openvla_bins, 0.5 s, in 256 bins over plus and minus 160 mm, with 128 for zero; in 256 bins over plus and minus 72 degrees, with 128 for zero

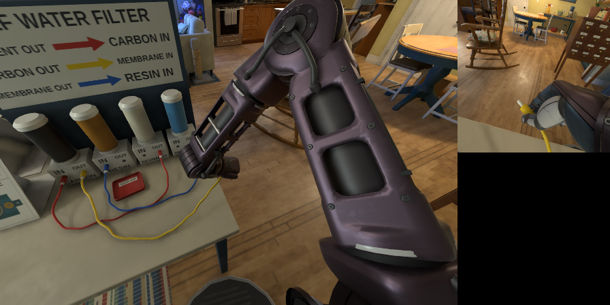R -15 52 541, -22 31 93, 97 -7 25, 9, tips 16 27 105, 16 51 107, 4 46 102, -8 32 50, -17 32 46. Base. Camera 495, 0 -69 -72

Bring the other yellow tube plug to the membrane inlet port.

102 120 135 127 92 94 0 128 128 128 128 128 128 128 128 128 128 128 128 128 128 128 128 128 128
